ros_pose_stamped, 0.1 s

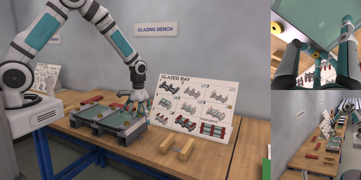R 496 -250 94, 0 -1 -100, 97 -23 0, 20, tips 0 -17 133, 100 -32 140, 14 10 132, -5 19 132, -89 -29 145. Base. Camera -270 -730 512, 80 52 -30, 54 -84 -2
pose: {position: {x: 0.4963, y: -0.2501, z: 0.0941}, orientation: {x: 0.785, y: 0.619, z: -0.002, w: 0.002}}
gripper: {position: 0.0196}
thumb: {thumb_x: 0.0000, thumb_y: -0.0170, thumb_z: 0.1327}
index: {index_x: 0.1002, index_y: -0.0324, index_z: 0.1399}
middle: {middle_x: 0.0141, middle_y: 0.0098, middle_z: 0.1320}
ring: {ring_x: -0.0049, ring_y: 0.0185, ring_z: 0.1321}
little: {little_x: -0.0891, little_y: -0.0289, little_z: 0.1449}
base: {forward: 0.0000, left: 0.0000, turn_left: 0.000}

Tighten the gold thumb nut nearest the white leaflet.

pose: {position: {x: 0.4961, y: -0.2504, z: 0.0943}, orientation: {x: 0.864, y: 0.504, z: 0.001, w: 0.000}}
gripper: {position: 0.0046}
thumb: {thumb_x: 0.0000, thumb_y: 0.0021, thumb_z: 0.1149}
index: {index_x: 0.0999, index_y: -0.0322, index_z: 0.1403}
middle: {middle_x: -0.0034, middle_y: 0.0005, middle_z: 0.1173}
ring: {ring_x: -0.0022, ring_y: -0.0029, ring_z: 0.1181}
little: {little_x: -0.0892, little_y: -0.0285, little_z: 0.1448}
base: {forward: 0.0000, left: -0.0001, turn_left: -0.001}
